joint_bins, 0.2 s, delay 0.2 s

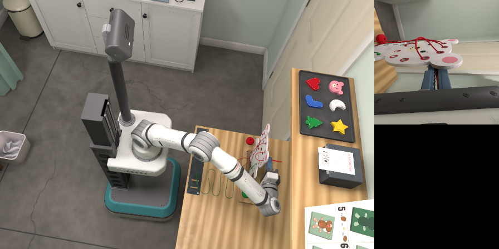R joints 28 44 76 68 106 145, 639 -88 336, 6 98 -18, 1 18 98, 5. Torso joints 474. Base. Camera 239 -630 1615, 1 47 -89, 99 11 7

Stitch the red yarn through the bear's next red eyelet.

123 131 118 133 125 113 0 128 128 128 128
